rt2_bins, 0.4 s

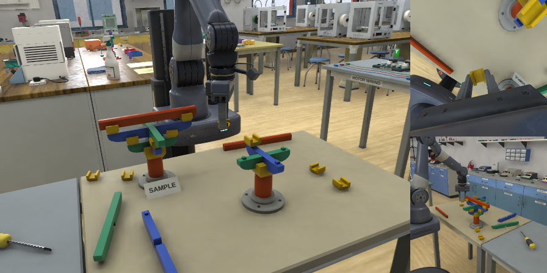R 401 -17 148, -1 0 -100, 84 -55 0, 29. Base. Camera 1136 -363 435, -86 34 -38, 38 92 -4

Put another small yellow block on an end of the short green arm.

0 192 114 152 128 129 186 254 128 128 128
